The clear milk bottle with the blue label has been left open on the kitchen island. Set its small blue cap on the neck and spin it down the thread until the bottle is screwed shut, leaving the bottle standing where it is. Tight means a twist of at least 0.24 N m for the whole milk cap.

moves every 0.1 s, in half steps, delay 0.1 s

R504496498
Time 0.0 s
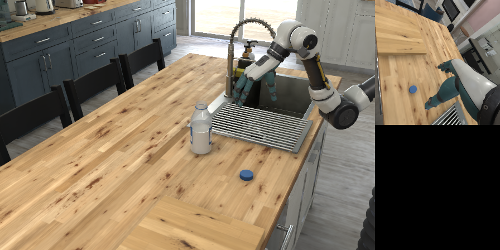C528 R553620517500600500404500471096t515488623i521606624m504606625r487607622l472604602e622634526

hold
Ri501500500r500489501l500498501
Ri502500500m501500500r500458494l502476507
Rm502500500r502436467l506446496
Rm502500500r503448447l507438468
Ri501500500r502477454l504461454
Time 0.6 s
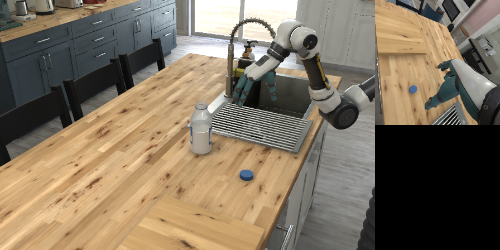C528 R553620517500600500404500471096t515488623i523605624m505606625r488551604l476565606e622634526

Rr501496475l502488462
Rr500500493l500501483
Rr500500498
R501506497500496500500r500500498
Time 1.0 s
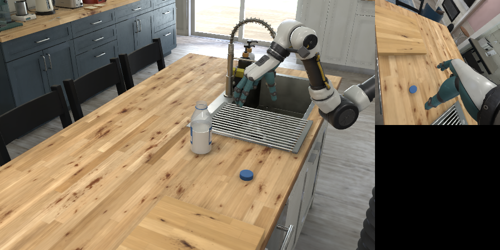C528 R553620517500600500404500471096t515488623i524605624m506606625r490540568l478539561e622634526

R496520497503492501500l501500499
R491540496504484500500
R487558493504478500500
R487576493504472498500
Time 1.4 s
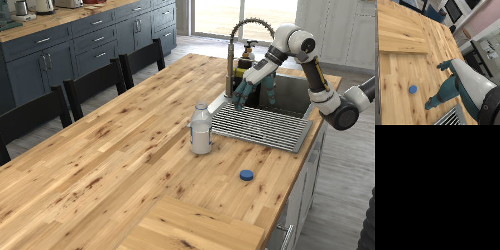C528 R551628517500600502408501461096t515488623i524605624m506606625r490540566l479539560e624638528

R487590496504468498500
R489598496502468499500
R495600496500468500500t500501500i500499500m500499500
R501594497498472501500t500512501i500492501m500488500
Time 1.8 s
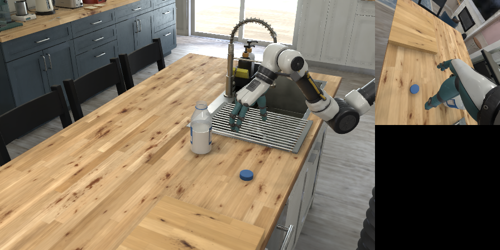C528 R548647516501600504418503442096t515488623i524605624m506606625r490540566l479539560e629645535

R504584498496476502500i500492501
R504570500496480502500t500507501i500493501m500495500
R506558499496484502500i500499500m501500500
R507544501498488501500t500507501i500495501m500496500r500500499l500500499
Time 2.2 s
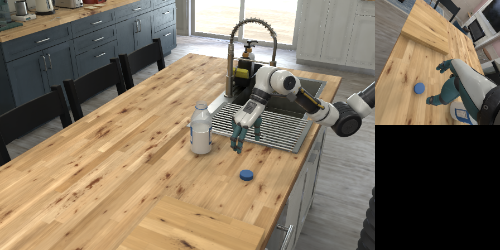C528 R548661516500600502427501431083t515498624i524597626m506597625r490540566l479539560e634650540

R507532501498492501500t500499500i500499500m500499500r500501500
R506522499497494499500t500509501i500496501m500495500r500500499l500500499
R504516500t500498500i500502500m500499500r500500501l500500501
R504510500498498501500t500507500i500498500m500496500r500500499l500500499
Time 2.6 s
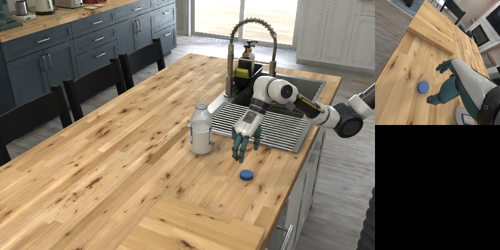C528 R549668516500600500431500427076t515503625i524594626m506593625r490540566l479539559e636652542

R504504498t500512500i500495500m500494500r500500497l500500497
R504500498t501514500i500493501m500493500l501500497
Rt500492499i500502499m500504500r500500501l500500501
Rr500500502l500500502
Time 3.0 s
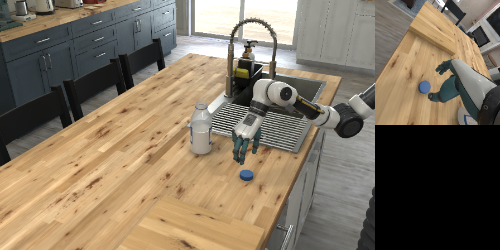C528 R549670516500600500432500427059t516514625i524589627m506587625r490540563l479539557e637652543

hold
Rr500500501l500500501
hold
hold
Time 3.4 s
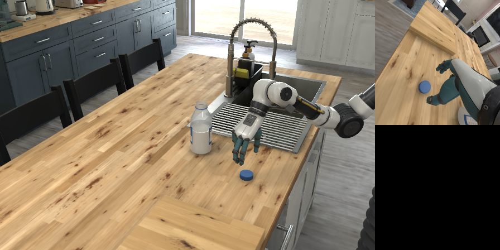C528 R549670516500600500432500427080t515499624i524594625m506594625r490540566l478539559e637652543

hold
hold
R504494498
R505492497
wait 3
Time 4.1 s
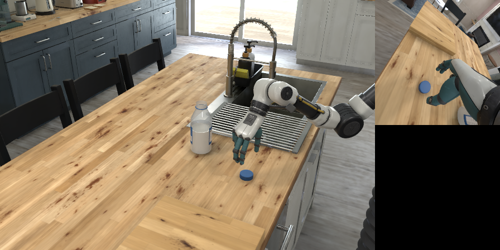C528 R550669516500600500432500427080t515499624i524594625m506594625r490540566l478539559e637652543

R504506498t500505500i500494500m500495500
R504516498t500512500i500488500m500488500
R504528498t500502500i500499500m500499500
R504536498t500510500i500495500m500496499r500500499l501500499
R504542498t500504500i500496500m500496500r500500501l501500500
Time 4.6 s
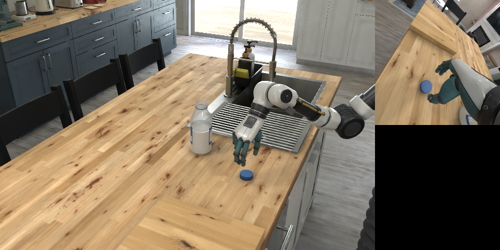C528 R550674516500600500432500427067t515506624i524588625m506588626r490540566l478539559e639654543

R504544498t500504500i500495500m500495500
R504542498t500501500m500499500r500500501
R504540498t501514499i500493500m500494499r500501498l500500499
R504532498t500499500i500499500m500499500r500500499l500500501
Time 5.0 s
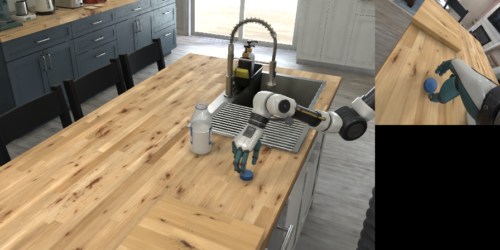C528 R550683516500600500432500427058t515511624i524583625m506584625r490540566l479539559e641655543

R502524499t500508500i500495500m500494500r500500499l500500499
R502514499t499496500i501500500m500498500r500500501l500500501
R502508499t500499500i500499500m500498500
hold
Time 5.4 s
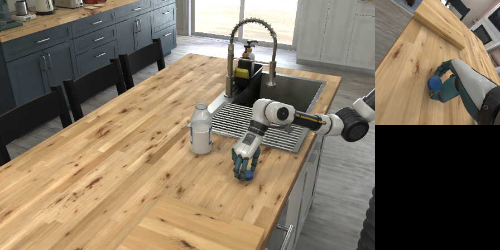C528 R550688516500600500432500427047t515516624i524579625m506579625r490540566l479539559e642656543

hold
hold
Rt500511500i500489500m500489500
Rt500508499i500496499m500497499r500500499l500500499
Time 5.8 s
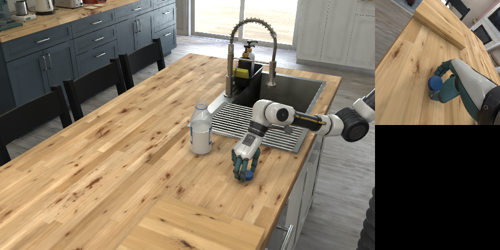C528 R550689516500600500432500427041t515518625i524574626m506575625r490540566l479539560e642656543

Rt500503500i500497500m500497500r499500500l501500500
Rt500506499i500497500m500497499
Rt501518496i499489498m500489497r500500498l500500498
Rt503531491i498483496m499483495r500500497l500500497
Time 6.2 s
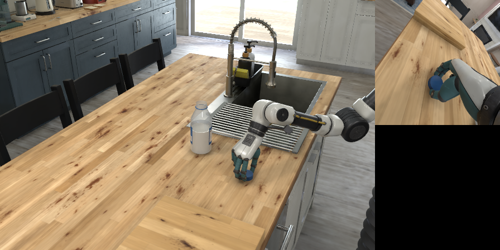C528 R550689516500600500432500427039t515520624i524573625m506574625r490540566l479539559e642656543

Rt503534489i498483495m499483494
Rm499483495r500500497l501501497
Rr500500497
Rl501501498
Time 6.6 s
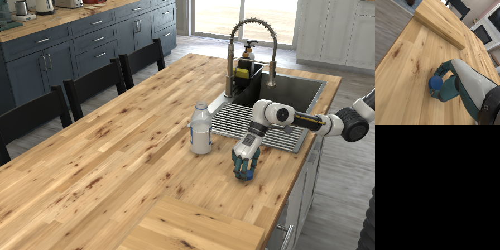C528 R550689516500600500432500427037t515521624i524572625m506573625r490540561l479540555e642656543

Rr500500497l500500498
R504494498
R502482499r500501497l500500498
R503466501
